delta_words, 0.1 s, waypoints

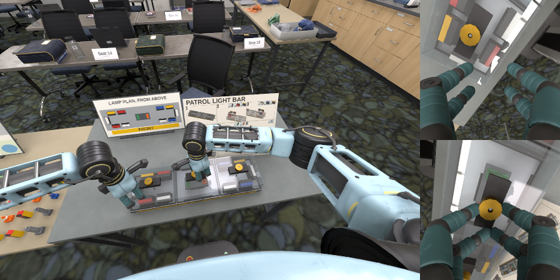R -42 567 275, 0 100 0, -49 0 87, 22, tips 18 -19 131, 19 20 131, -19 6 126, -19 -6 126. L -260 530 179, 0 100 0, 65 -1 -76, 43, tips 19 30 131, 19 -30 131, -19 -30 131, -19 29 131. Base. Camera 1531, 0 79 61, 100 0 0

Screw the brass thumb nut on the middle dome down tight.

R right 2 up 1 near 11 cw 37 close 14t500514495i500479492m500494497r500507497 L left 1 tipaway 0 open 1t500500500i500499499m500500500r500500500 B500500501
